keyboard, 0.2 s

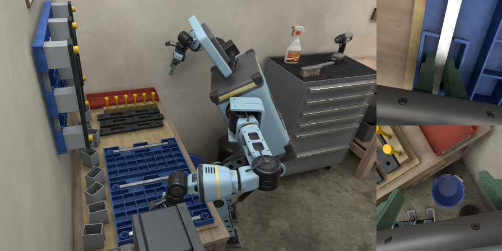R -67 743 1721, -38 93 0, 0 0 100, 110. L -34 945 722, -16 98 -5, -31 0 95, 14. Base. Camera 974, 3 56 83, 100 -5 0

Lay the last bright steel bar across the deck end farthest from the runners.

L> f1 x14
